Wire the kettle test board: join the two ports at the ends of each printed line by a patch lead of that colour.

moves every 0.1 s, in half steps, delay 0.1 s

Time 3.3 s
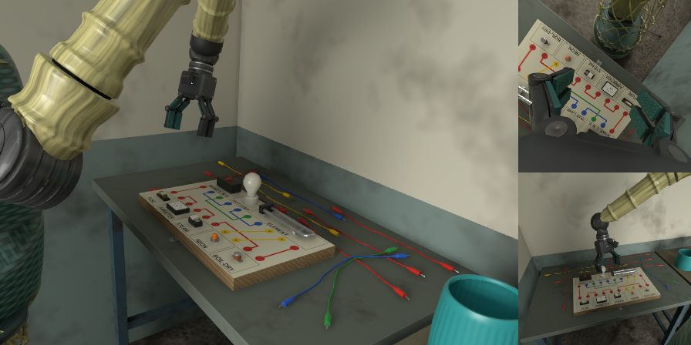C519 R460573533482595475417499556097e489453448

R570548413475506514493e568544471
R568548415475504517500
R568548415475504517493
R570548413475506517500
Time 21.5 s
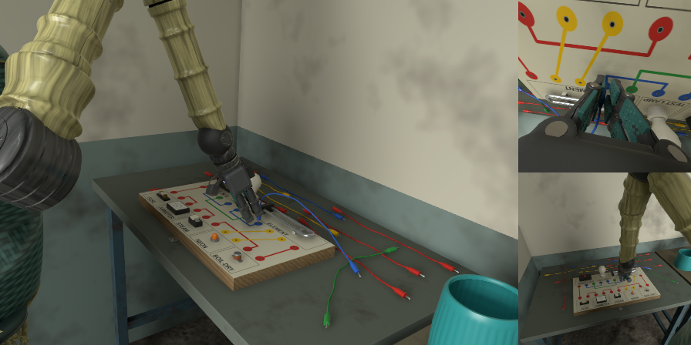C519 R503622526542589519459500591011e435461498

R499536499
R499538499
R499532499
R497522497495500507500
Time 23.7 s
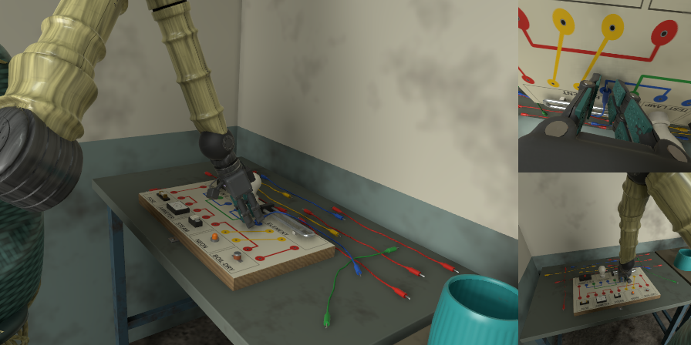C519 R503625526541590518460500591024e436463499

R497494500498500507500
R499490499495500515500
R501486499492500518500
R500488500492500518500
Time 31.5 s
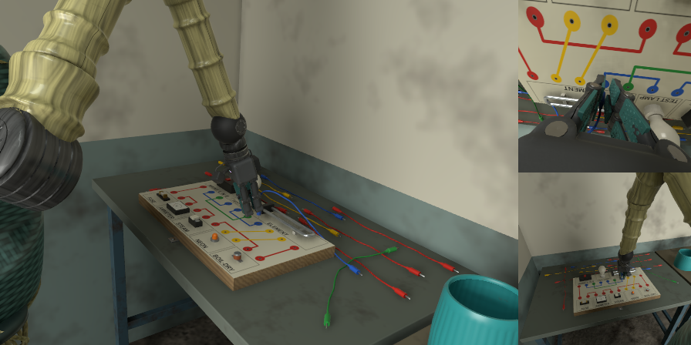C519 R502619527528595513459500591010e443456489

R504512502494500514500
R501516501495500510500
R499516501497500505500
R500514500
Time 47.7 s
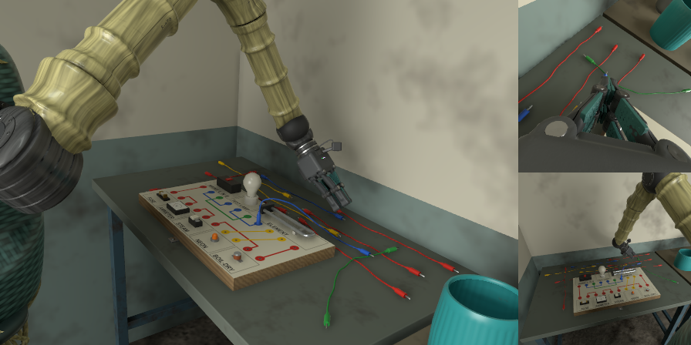C519 R559610521557573462444500417000e474473492

hold
hold
hold
hold
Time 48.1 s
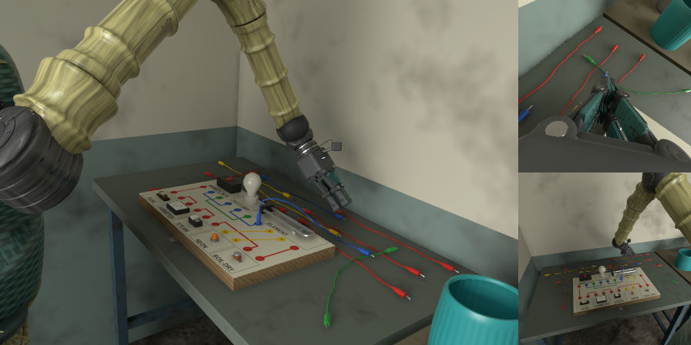C519 R559610521557573462444500417000e474473492

hold
hold
hold
hold
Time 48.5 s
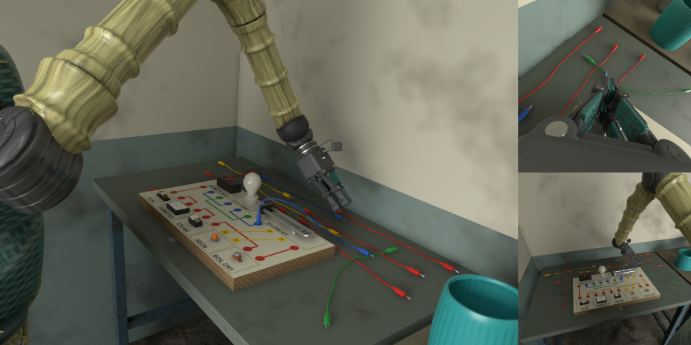C519 R559610521557573462444500417000e474473492

hold
hold
hold
hold
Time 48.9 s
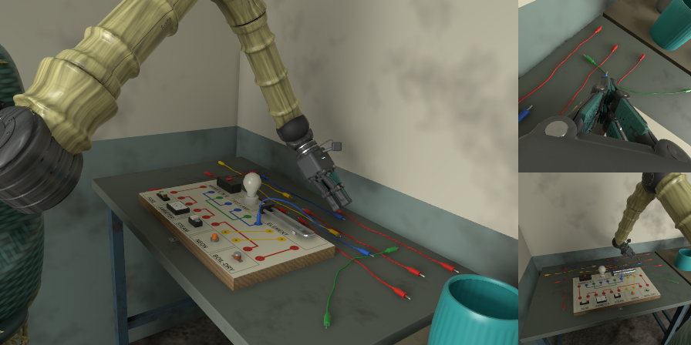C519 R559610521557573462444500417000e474473492

hold
hold
hold
hold
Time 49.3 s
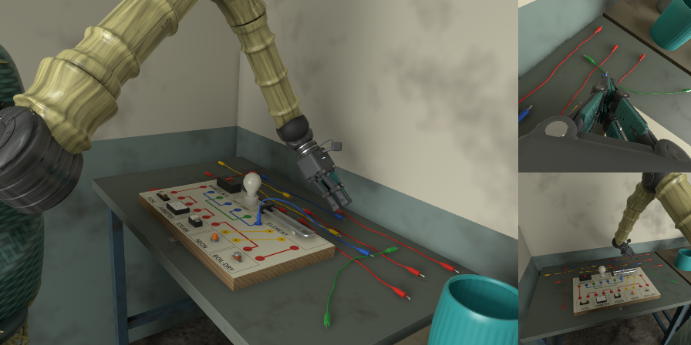C519 R559610521557573462444500417000e474473492

hold
hold
hold
hold
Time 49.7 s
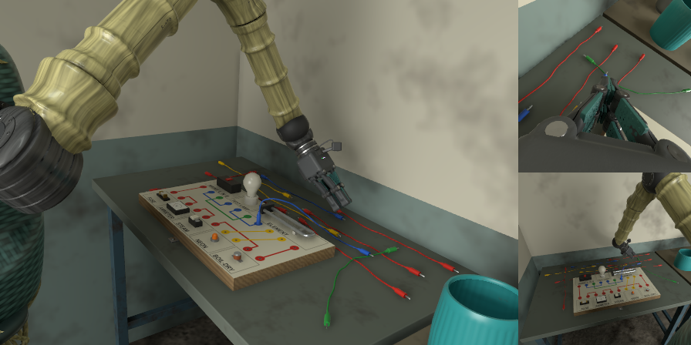C519 R559610521557573462444500417000e474473492

hold
hold
hold
hold
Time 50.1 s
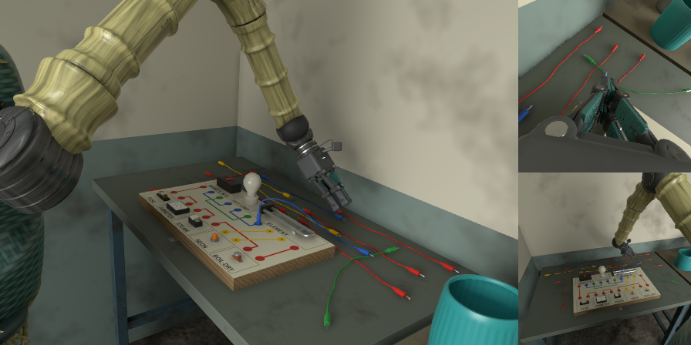C519 R559610521557573462444500417000e474473492

hold
hold
hold
hold
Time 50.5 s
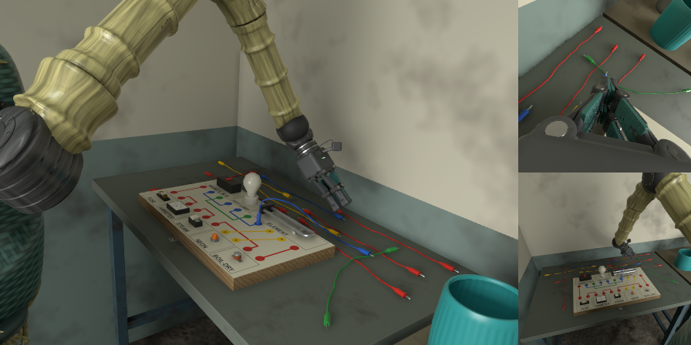C519 R559610521557573462444500417000e474473492

hold
hold
hold
hold
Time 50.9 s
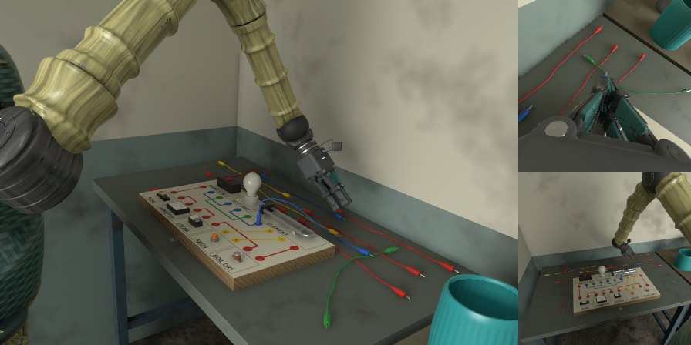C519 R559610521557573462444500417000e474473492

hold
hold
hold
hold
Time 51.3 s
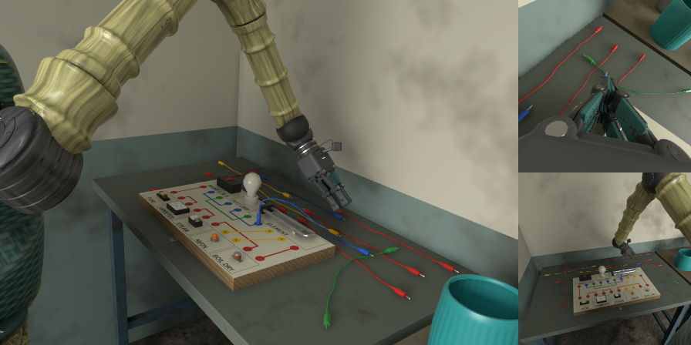C519 R559610521557573462444500417000e474473492

hold
hold
hold
hold
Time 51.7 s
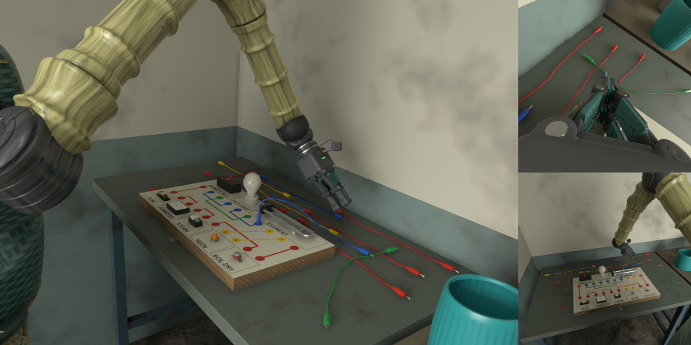C519 R559610521557573462444500417000e474473492

hold
hold
hold
hold
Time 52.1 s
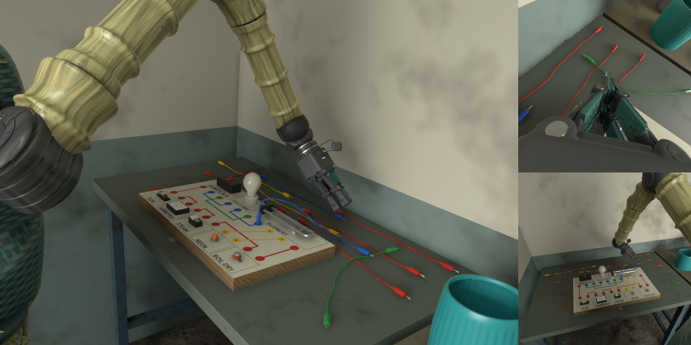C519 R559610521557573462444500417000e474473492

hold
hold
hold
hold
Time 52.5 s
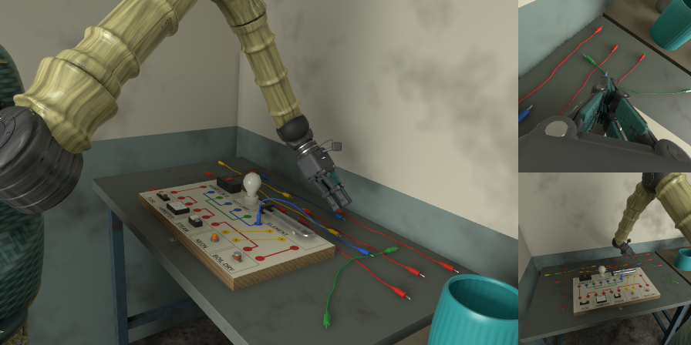C519 R559610521557573462444500417000e474473492

hold
hold
hold
hold
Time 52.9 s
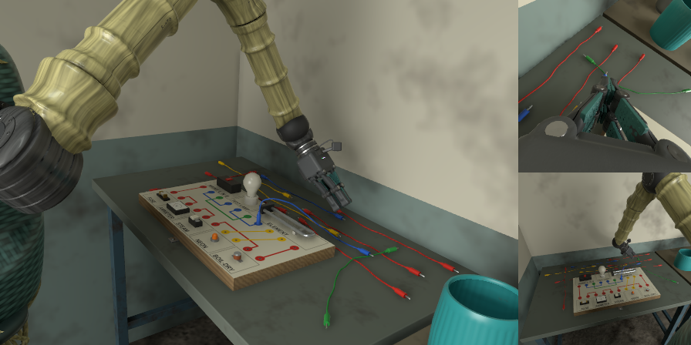C519 R559610521557573462444500417000e474473492

hold
hold
hold
hold
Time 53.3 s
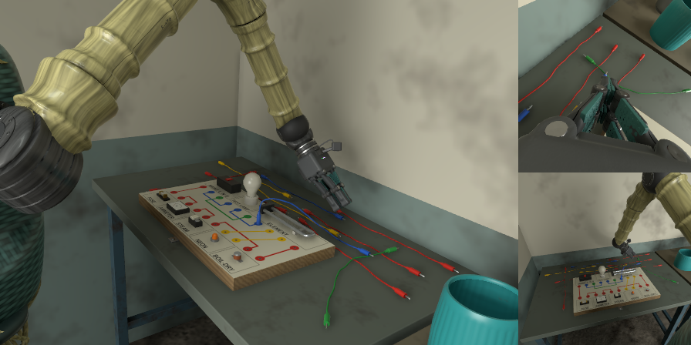C519 R559610521557573462444500417000e474473492

hold
hold
hold
hold
hold
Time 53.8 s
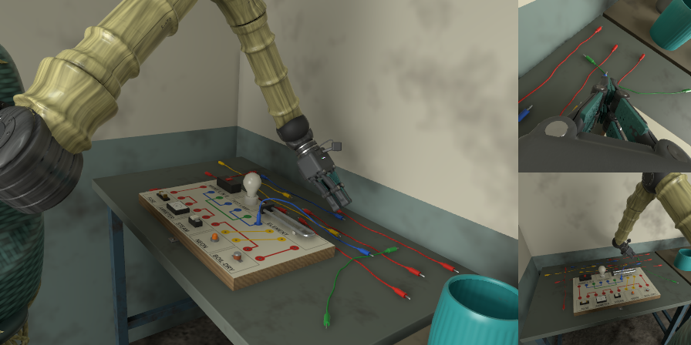C519 R559610521557573462444500417000e474473492

hold
hold
hold
hold
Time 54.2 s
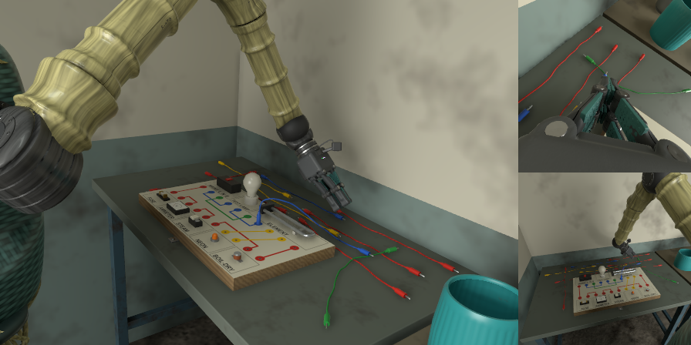C519 R559610521557573462444500417000e474473492

hold
hold
hold
hold
hold
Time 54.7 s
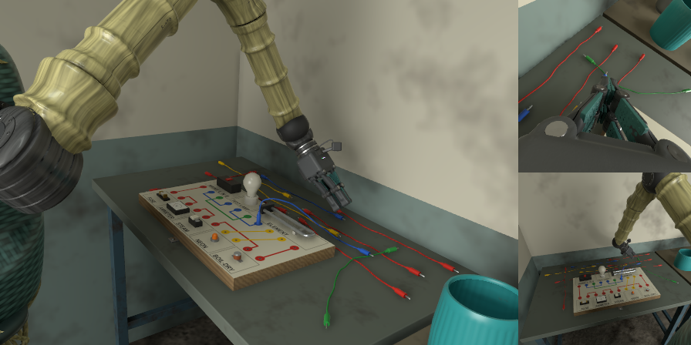C519 R559610521557573462444500417000e474473492

hold
hold
hold
hold
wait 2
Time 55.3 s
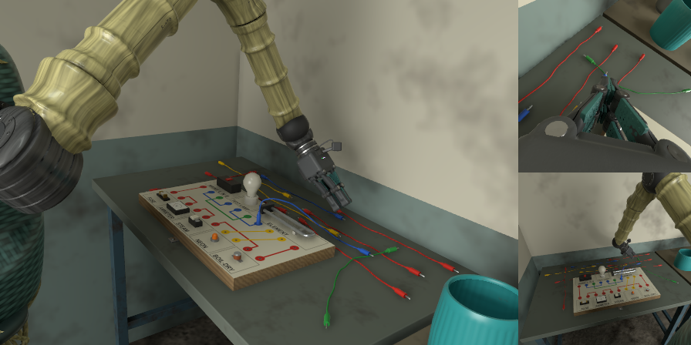C519 R559610521557573462444500417000e474473492

hold
hold
hold
hold
hold
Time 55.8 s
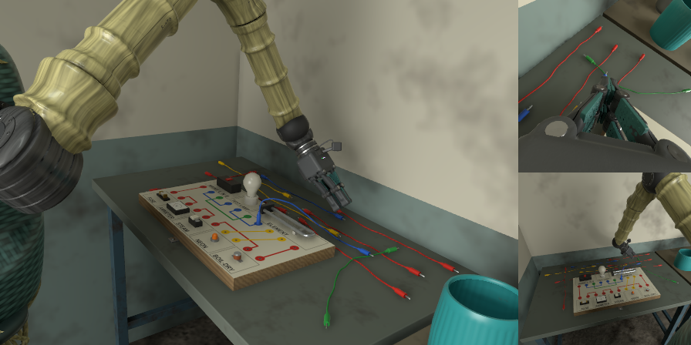C519 R559610521557573462444500417000e474473492

hold
hold
hold
hold
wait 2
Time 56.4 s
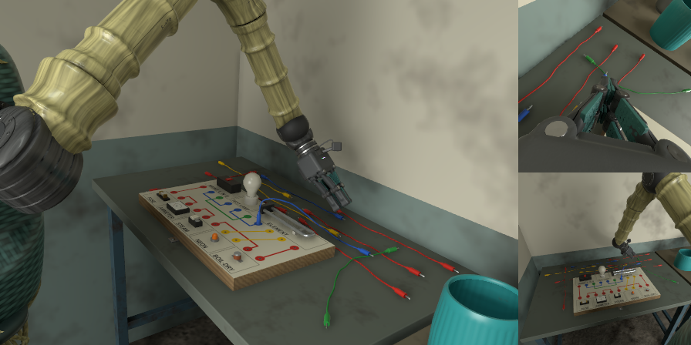C519 R559610521557573462444500417000e474473492

hold
hold
hold
hold
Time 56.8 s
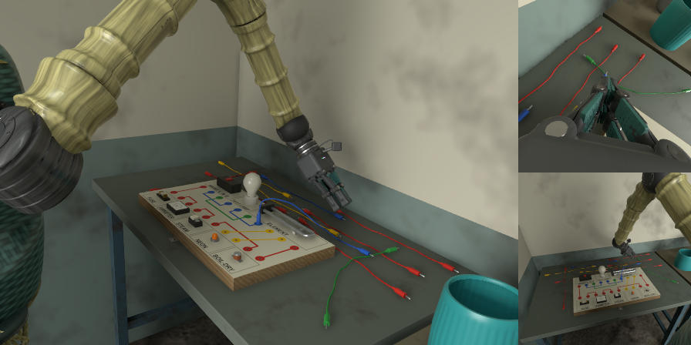C519 R559610521557573462444500417000e474473492

hold
hold
hold
hold
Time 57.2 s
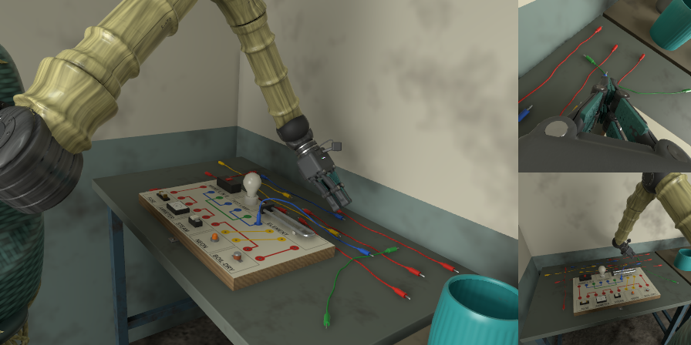C519 R559610521557573462444500417000e474473492

hold
hold
hold
hold
hold
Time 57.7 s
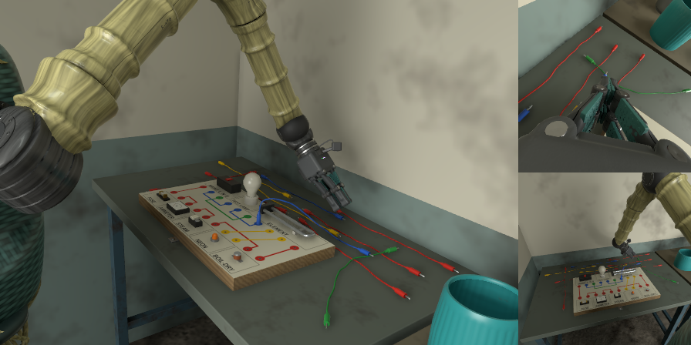C519 R559610521557573462444500417000e474473492

hold
hold
hold
hold
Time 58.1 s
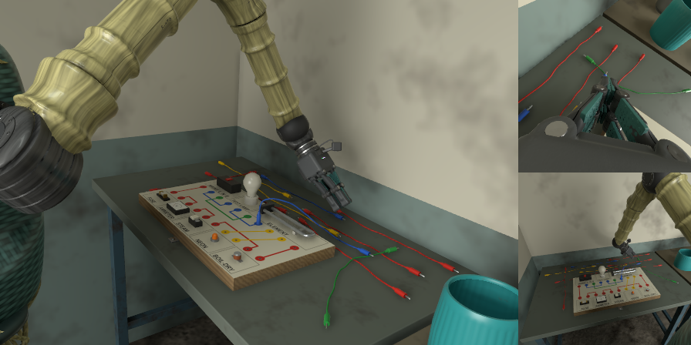C519 R559610521557573462444500417000e474473492

hold
hold
hold
hold
